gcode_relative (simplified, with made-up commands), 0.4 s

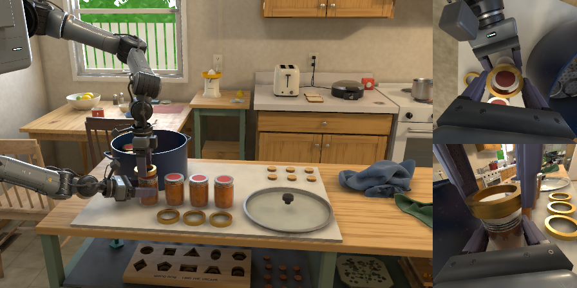R 480 116 69, 77 60 -21, 62 -79 0, 68. L 471 110 142, 0 0 -100, -21 98 0, 72. Base. Camera 985 -994 665, -22 91 -34, 97 23 0

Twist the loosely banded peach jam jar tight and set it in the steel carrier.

T1 G91 G1 X-4.6 Y-3.3 Z0.0 A0.0 B0.0 C0.0 S58.4
T2 G91 G1 X0.0 Y0.0 Z0.0 A0.0 B0.0 C0.0 S62.4
